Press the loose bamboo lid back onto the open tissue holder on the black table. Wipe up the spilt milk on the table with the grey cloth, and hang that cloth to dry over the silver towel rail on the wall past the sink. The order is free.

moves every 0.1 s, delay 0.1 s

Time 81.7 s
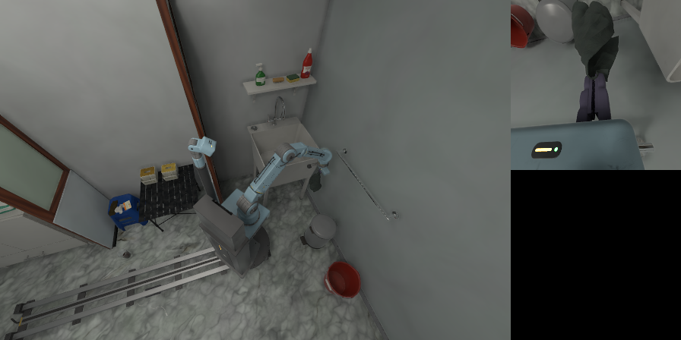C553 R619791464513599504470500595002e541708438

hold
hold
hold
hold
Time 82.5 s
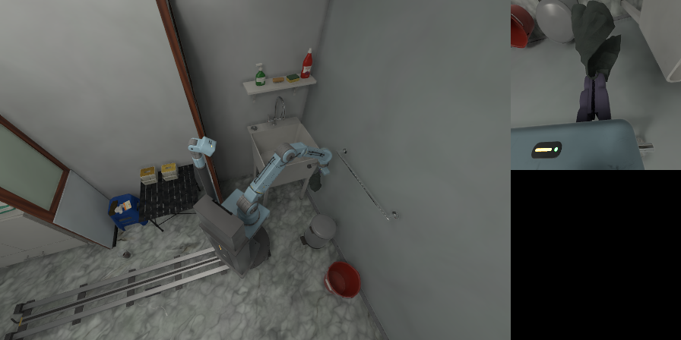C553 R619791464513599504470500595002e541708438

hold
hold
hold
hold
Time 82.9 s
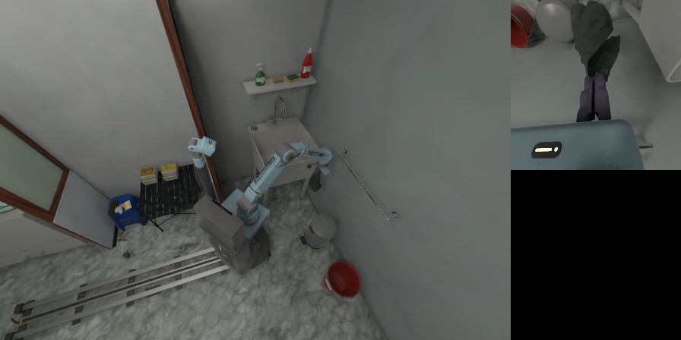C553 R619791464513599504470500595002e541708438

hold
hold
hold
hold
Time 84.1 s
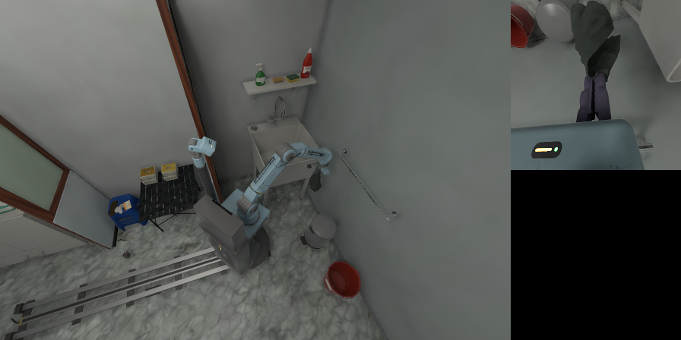C553 R619791464513599504470500595002e541708438

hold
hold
R502493499501500499500
R504483497502500496500
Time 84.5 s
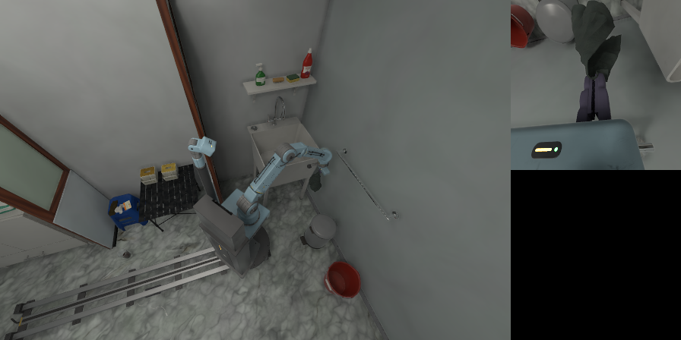C553 R619790464514599504470500595002e541707438

R506471493503500492500
R507461491503501489500
R509455490504501488500
R510452490504500487500
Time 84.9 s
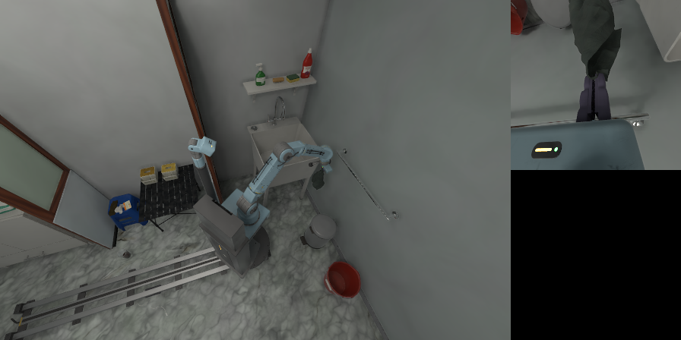C553 R622775460528596509471500596002e535699432

R511450490504500487500
R510450492504500487500
R511449493505500486500
R510449494505501485500
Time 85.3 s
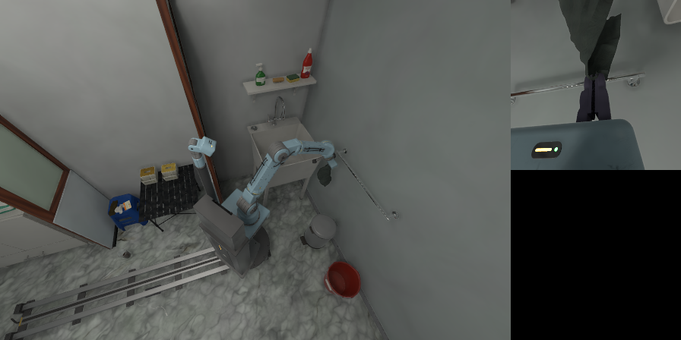C553 R626756457544589514470500595002e529694427

R510449496505501485500
R509449499504500485500
R509449500504500485500
R509447502505500484500
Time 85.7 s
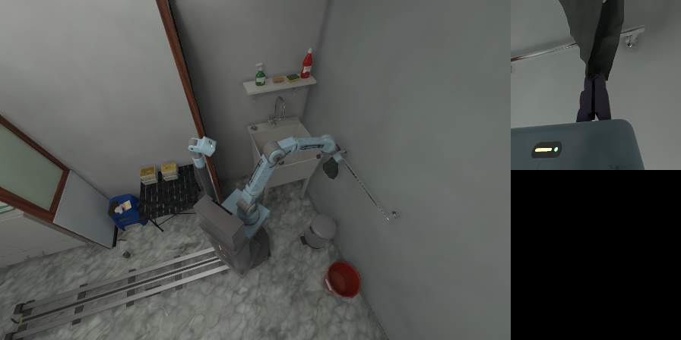C553 R631730456565573520470500596002e520688420

R510449503505500484500
R512449503505500484500
R516456505505501486500
R520465506504501488500
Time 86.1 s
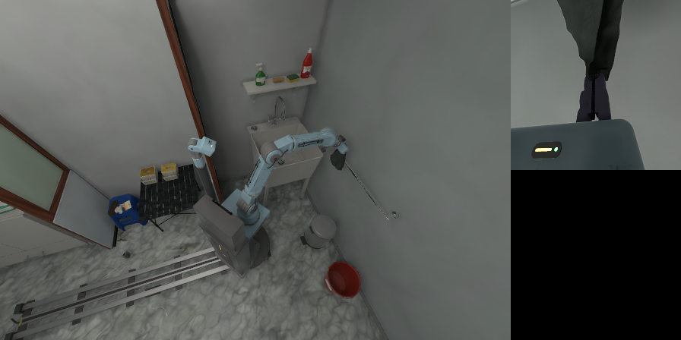C553 R636709457580555525471500596002e519686419

R524478507503500491500
R525486508502500494500
R526493508501500496500
R526498509501500497500
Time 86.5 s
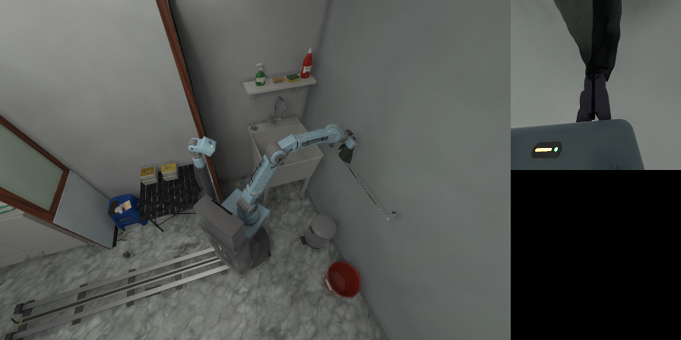C553 R647702461585546526471500596002e527691422

R527501507501500498500
R527502508
R526503509501500498500
R525503508
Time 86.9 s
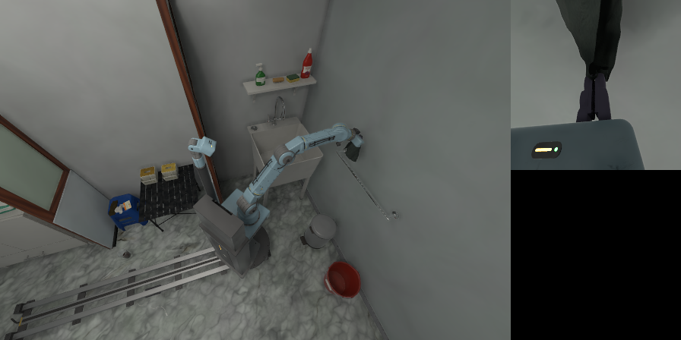C553 R659703464586544527471500596002e540700426

R521502506
R517502505500500499500
R509501503
hold
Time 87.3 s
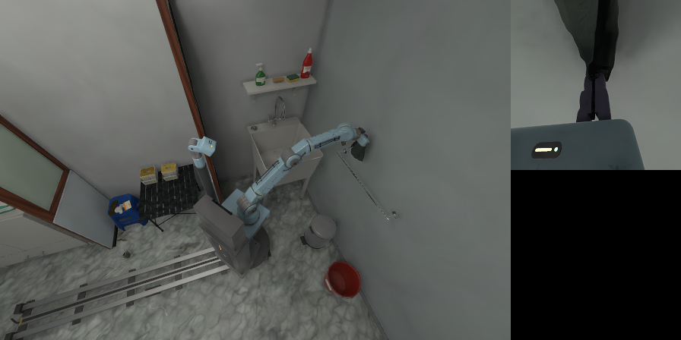C553 R666704466586543527471500596002e549708428

hold
hold
hold
hold
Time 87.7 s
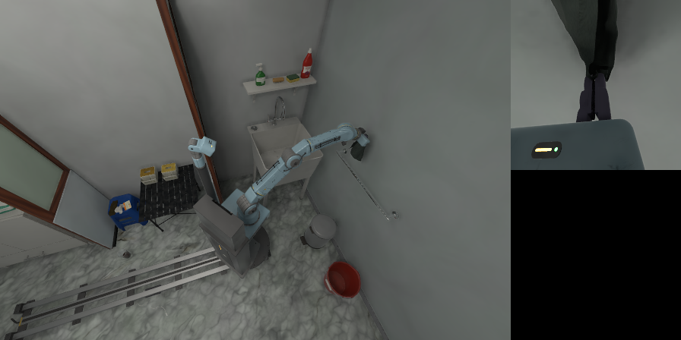C553 R666703466586543527471500596002e549708428

hold
hold
hold
hold
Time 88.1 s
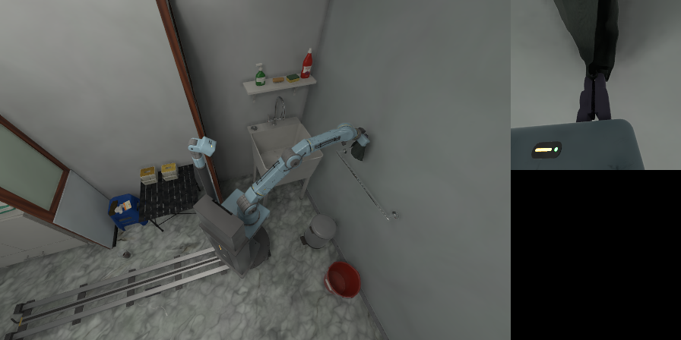C553 R666703466586543527471500596002e549708428

hold
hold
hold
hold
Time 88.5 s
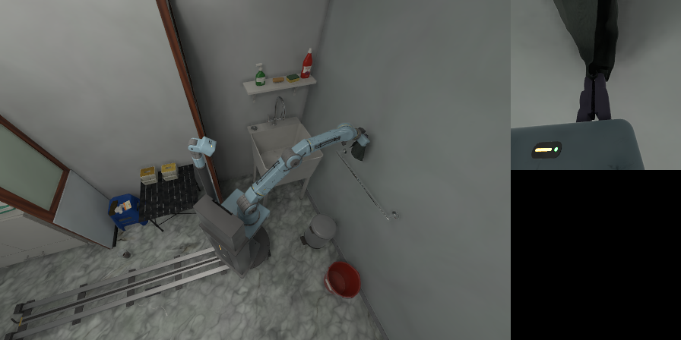C553 R666703466586543527471500596002e549708428

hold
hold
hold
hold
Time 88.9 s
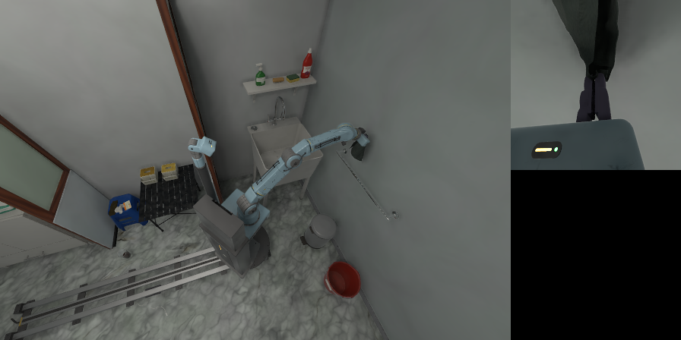C553 R666703466586543527471500596002e549708428

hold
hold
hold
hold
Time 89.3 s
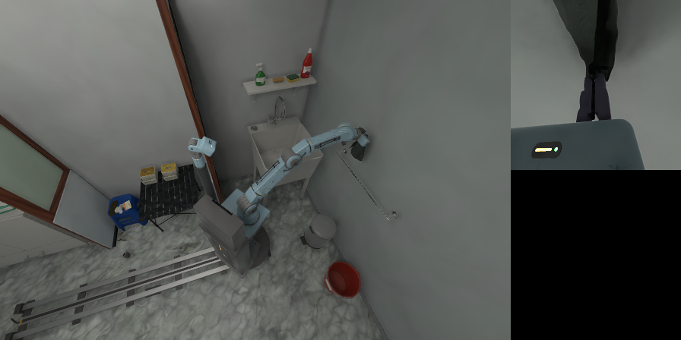C553 R666703466586543527471500596002e549708428

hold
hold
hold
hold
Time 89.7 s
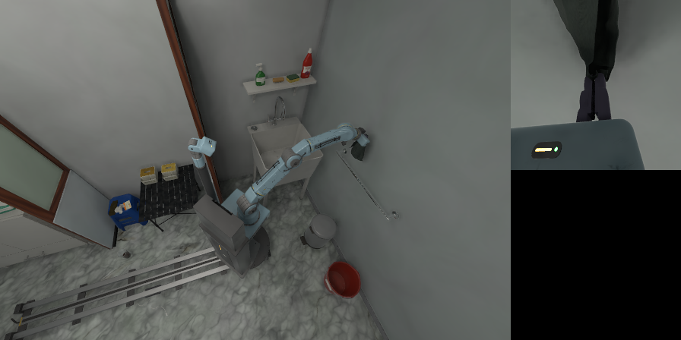C553 R666703466586543527471500596002e549708428

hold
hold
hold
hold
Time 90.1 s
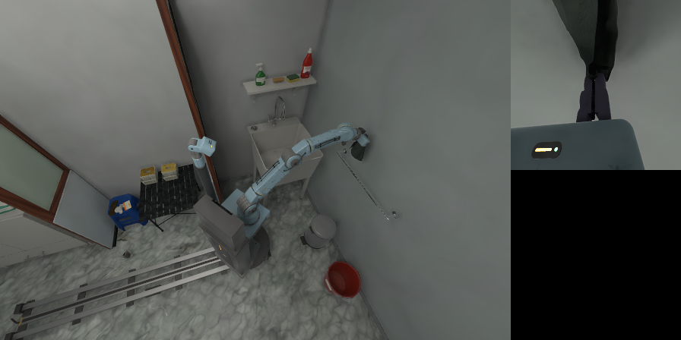C553 R666703466586543527471500596002e549708428

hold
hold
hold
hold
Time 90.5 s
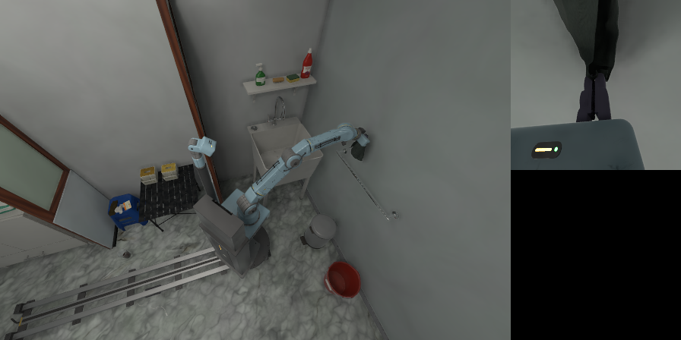C553 R666703466586543527471500596002e549708428

R504506501
R508512502
R510517503
R508518503
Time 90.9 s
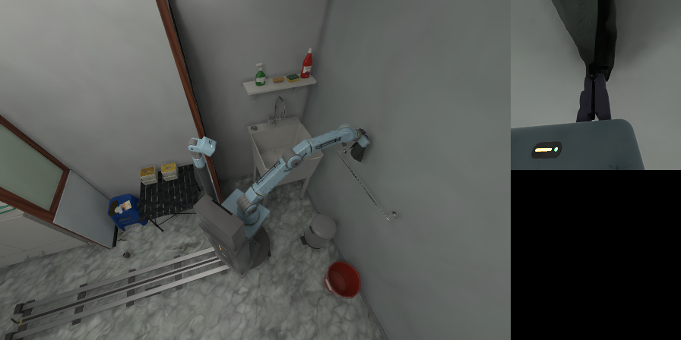C553 R668708467586543527471500596002e551710428

R506521502
R504523502
R502523501500500501500
R501524500
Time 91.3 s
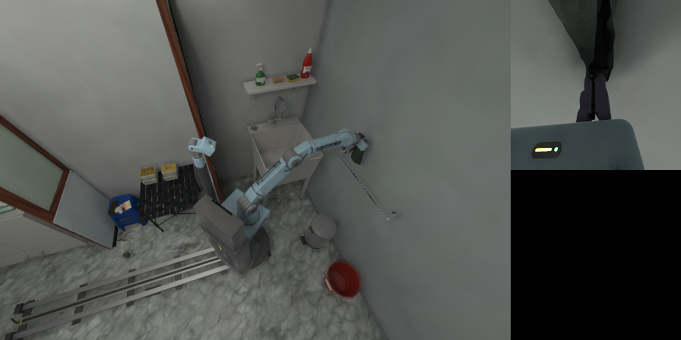C553 R670717468586543527470500596002e550710429

R500524500499500501500
R500524500499500502500
R500524500
R500524499500500502500
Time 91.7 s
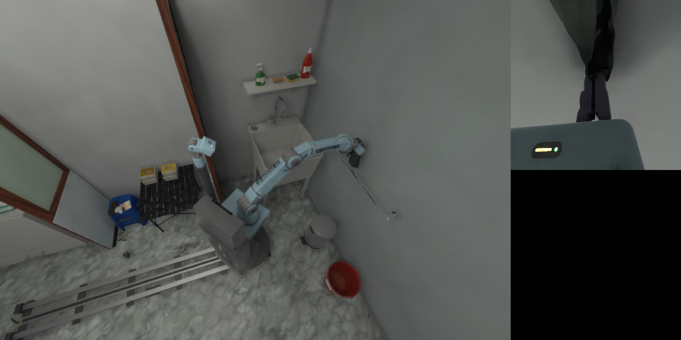C553 R670726468585545526470500596002e550710429

R498524500499500503500
R498525499499501503500
R496526499499500504500
R494526499498500506500
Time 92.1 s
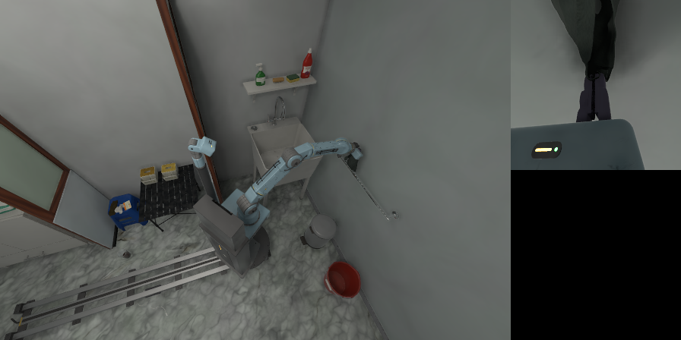C553 R670737468583549526471500596002e549710430

R493525498498500507500
R492526498498500508500
R492525496498500507500
R491523497498500506500
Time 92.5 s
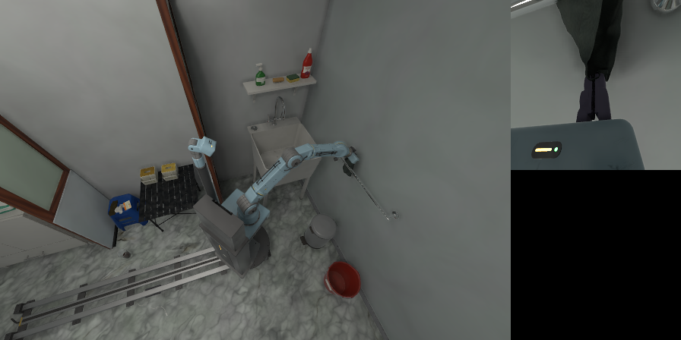C553 R666750466577559524470500596002e549710430

R491520498498500504500
R491518498499500503500
R492516498499500503500
R493513497
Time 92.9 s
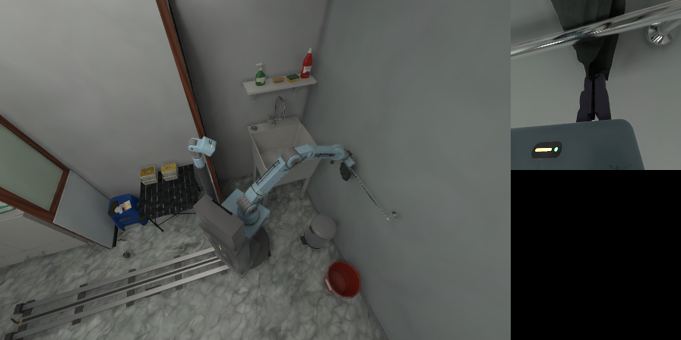C553 R662757466574563523470500596002e549709430

R496507499
hold
hold
hold
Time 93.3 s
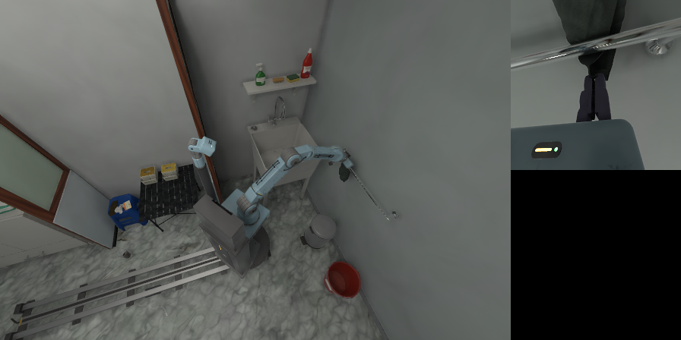C553 R661760465573564523470500595002e548708430

hold
hold
hold
hold
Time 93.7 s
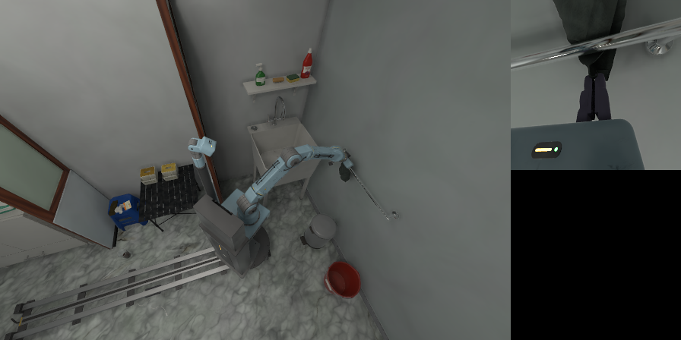C553 R661760465573564523470500595002e548708430

hold
hold
R499501500
R495504499500501501500
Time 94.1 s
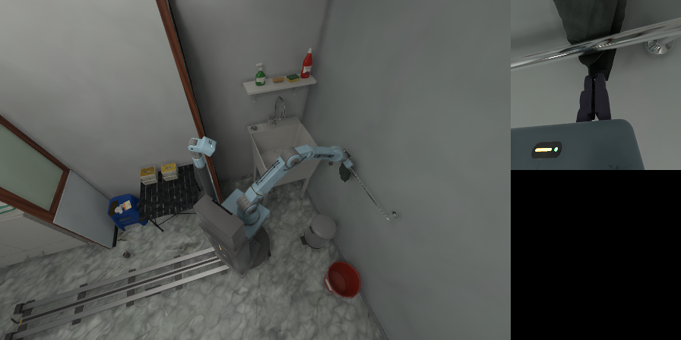C553 R661760465573564523470500595002e548708430

R491508497
R489511496
R489514496
R490516497
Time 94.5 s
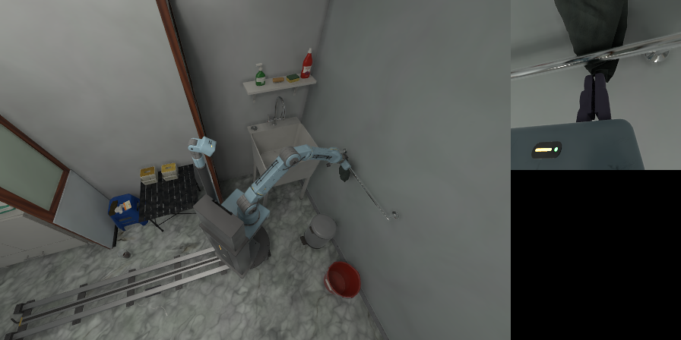C553 R657764464573564522471500596002e546706430

R493517498
R496517498
R498517499
R499517500
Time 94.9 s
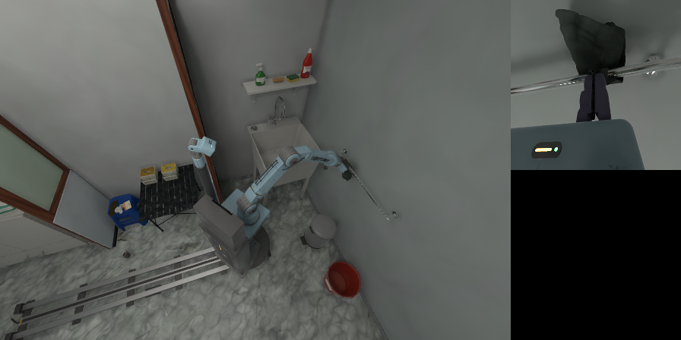C553 R654772463573564522471500596002e546706429

R500518500
R500517500
R500517500
R500517500
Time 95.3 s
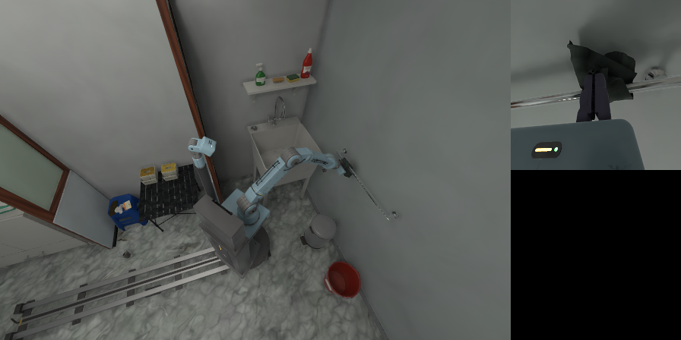C553 R654778463573564522471500596002e548708430

R500516500
R500516500
R500518500
R500518500
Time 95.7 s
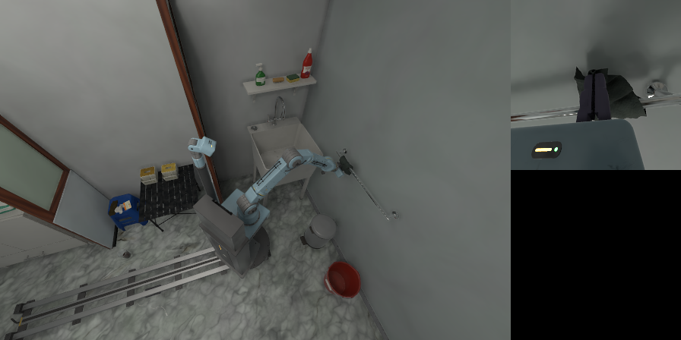C553 R654785463573564522471500596002e550710430

R500516500
R500514500
R500513500
R499508500
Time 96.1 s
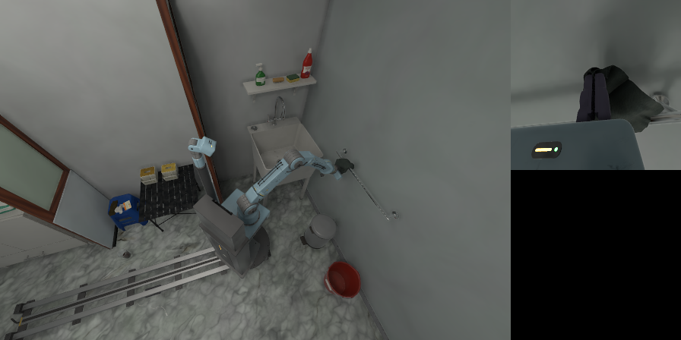C553 R654793463573565522471500596002e554714430

hold
hold
hold
hold
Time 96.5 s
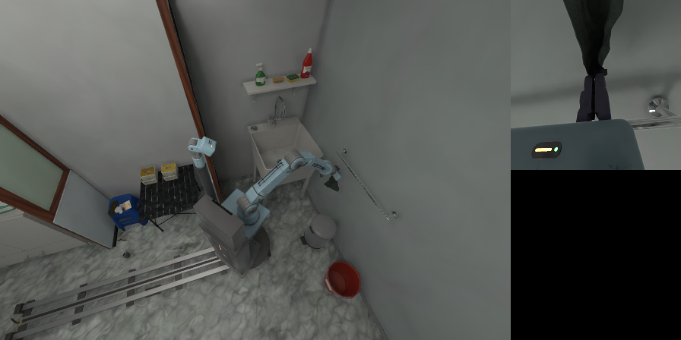C553 R654794463573565522471500596002e554714430

hold
hold
hold
hold
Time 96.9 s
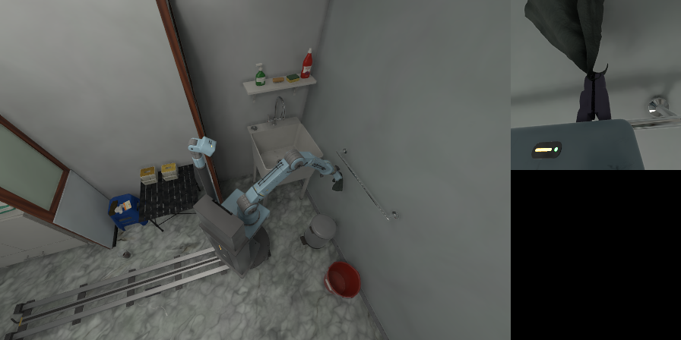C553 R654794463573565522471500596002e554714430

hold
hold
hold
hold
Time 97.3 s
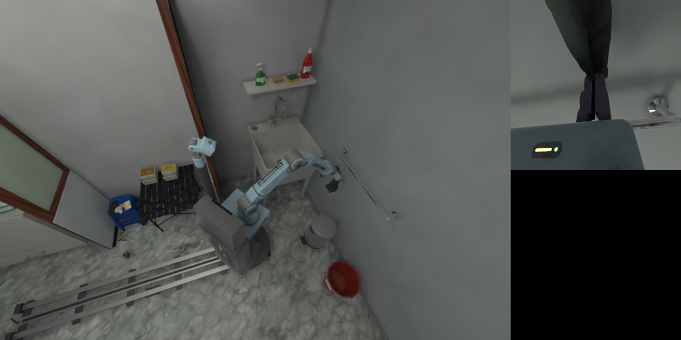C553 R654794463573565522471500596002e554714430

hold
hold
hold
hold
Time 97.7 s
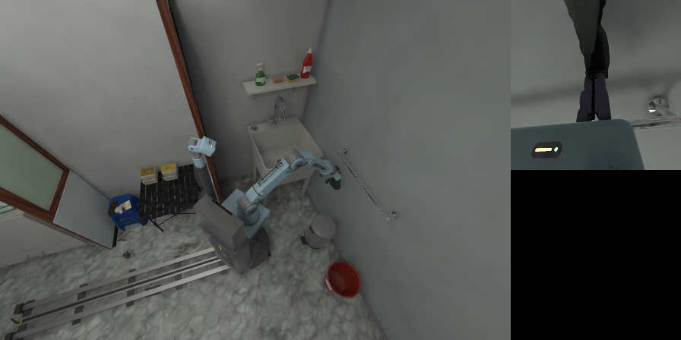C553 R654794463573565522471500596002e554714430

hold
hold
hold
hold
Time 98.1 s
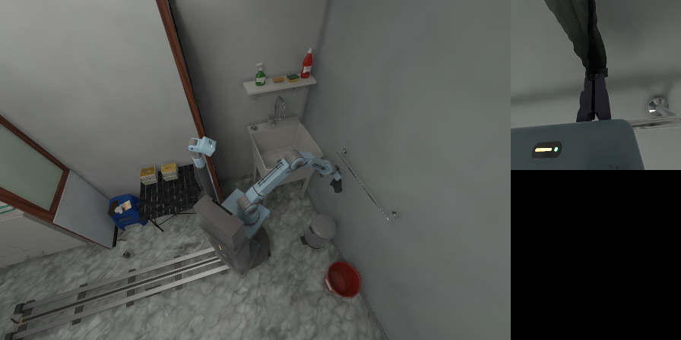C553 R654794463573565522471500596002e554714430

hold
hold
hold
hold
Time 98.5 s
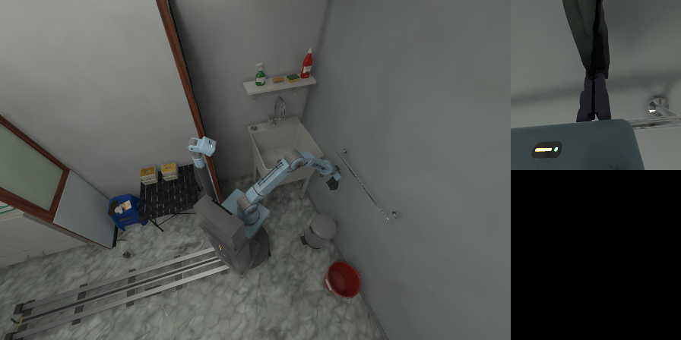C553 R654794463573565522471500596002e554714430

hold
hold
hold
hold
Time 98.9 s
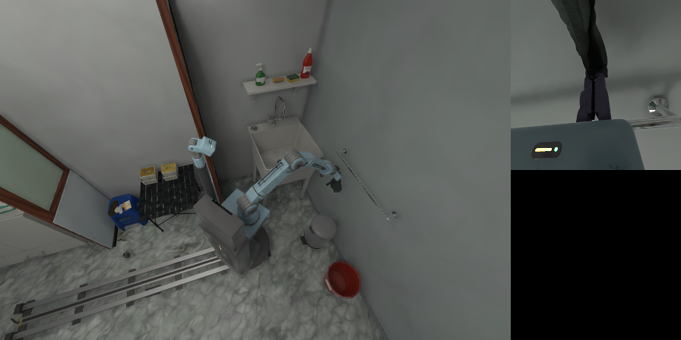C553 R654794463573565522471500596002e554714430

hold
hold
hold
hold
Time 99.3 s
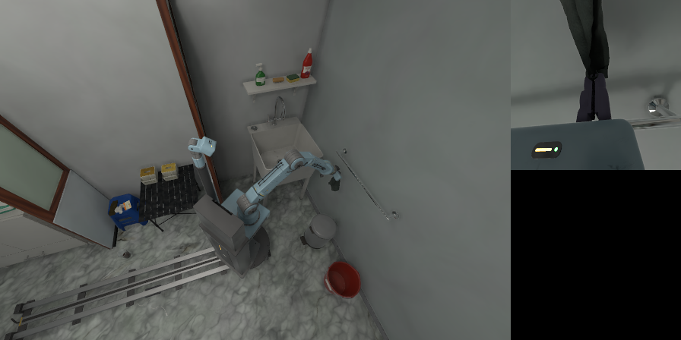C553 R654794463573565522471500596002e554714430

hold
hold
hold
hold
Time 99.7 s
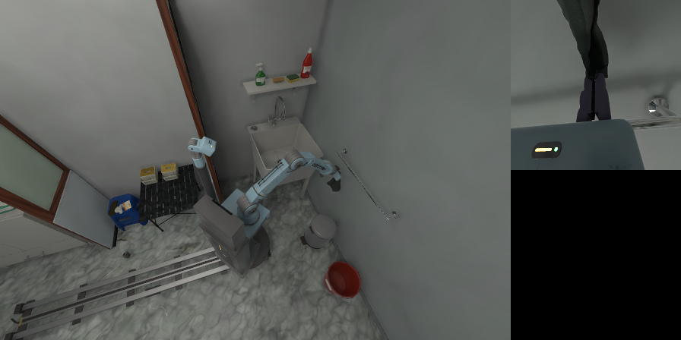C553 R654794463573565522471500596002e554714430

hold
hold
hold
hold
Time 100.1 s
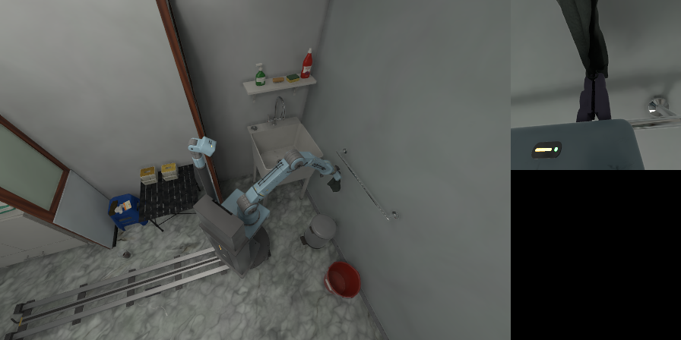C553 R654794463573565522471500596002e554714430

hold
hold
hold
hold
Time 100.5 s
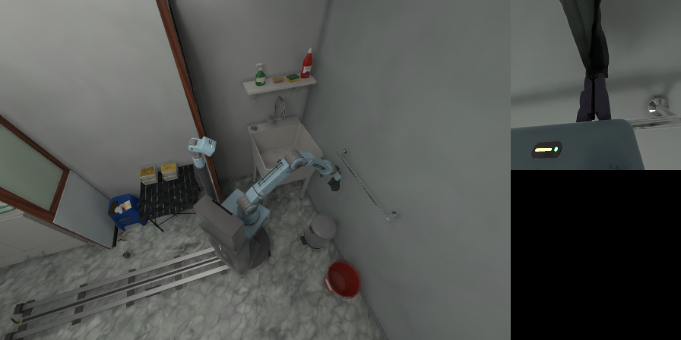C553 R654794463573565522471500596002e554714430

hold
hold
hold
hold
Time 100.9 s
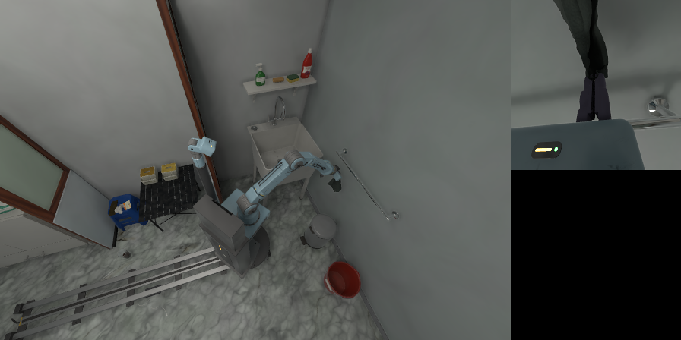C553 R654794463573565522471500596002e554714430

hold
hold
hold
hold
